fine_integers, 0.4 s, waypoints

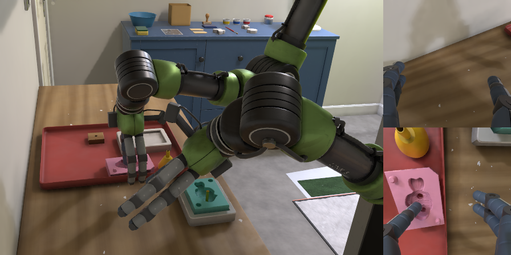R 556 -127 39, -2 12 -99, -11 99 12, 81, tips 0 -50 145, 12 48 146, -12 49 146. L 569 161 167, 74 -9 -67, -34 -91 -25, 126, tips 0 75 145, 12 -74 147, -12 -74 147. Base. Camera 649 675 532, -24 -87 -43, -97 24 6
55621,-12700,3928,1697,-31197,-1932,8104,0,-4966,14522,1151,4817,14637,-1152,4877,14641,56936,16094,16704,-27146,6416,-12340,12610,0,7518,14543,1152,-7407,14654,-1151,-7407,14654,0,0,0

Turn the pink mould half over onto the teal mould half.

55774,-14779,3898,1702,-31201,-1937,8088,0,-4972,14517,1152,4797,14710,-1151,4878,14614,56937,16088,16701,-27143,6419,-12332,12610,0,7520,14542,1151,-7410,14652,-1152,-7410,14652,-4,-10,1
